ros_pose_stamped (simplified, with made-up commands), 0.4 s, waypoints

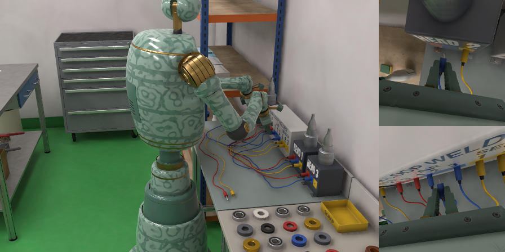R 511 7 85, 42 20 -89, -19 -94 -30, 12. L 566 280 85, 42 24 -87, -20 -91 -35, 12. Base. Camera -472 -1634 908, 30 87 -39, 94 -33 0
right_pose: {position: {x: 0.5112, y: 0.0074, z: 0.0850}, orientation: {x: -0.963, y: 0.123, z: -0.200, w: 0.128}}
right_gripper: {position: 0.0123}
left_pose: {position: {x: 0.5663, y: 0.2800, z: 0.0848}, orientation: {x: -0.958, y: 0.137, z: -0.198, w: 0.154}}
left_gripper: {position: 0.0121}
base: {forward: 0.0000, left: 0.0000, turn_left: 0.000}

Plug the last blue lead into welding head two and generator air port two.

right_pose: {position: {x: 0.5112, y: 0.0074, z: 0.0810}, orientation: {x: -0.963, y: 0.125, z: -0.200, w: 0.129}}
right_gripper: {position: 0.0003}
left_pose: {position: {x: 0.5663, y: 0.2800, z: 0.0808}, orientation: {x: -0.958, y: 0.136, z: -0.198, w: 0.154}}
left_gripper: {position: 0.0000}
base: {forward: 0.0010, left: -0.0001, turn_left: -0.001}
